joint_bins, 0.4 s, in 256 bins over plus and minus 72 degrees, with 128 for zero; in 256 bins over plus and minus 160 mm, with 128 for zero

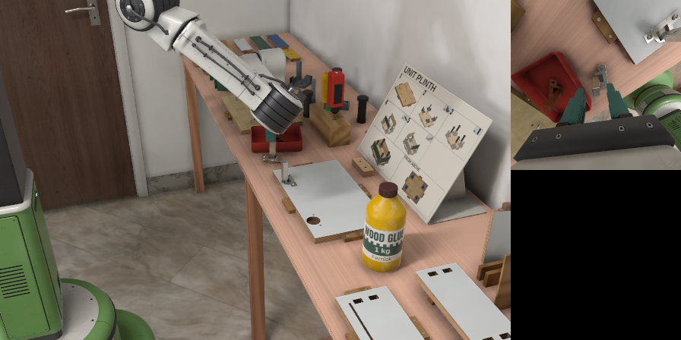R joints 42 55 -116 124 48 -91 -60, 665 156 70, 0 0 -100, -50 -87 0, 40. Torso joints 553. Camera 204 -1327 864, 23 83 -51, 96 -28 -3

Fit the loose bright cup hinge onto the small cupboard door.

128 127 125 124 125 131 127 109 128
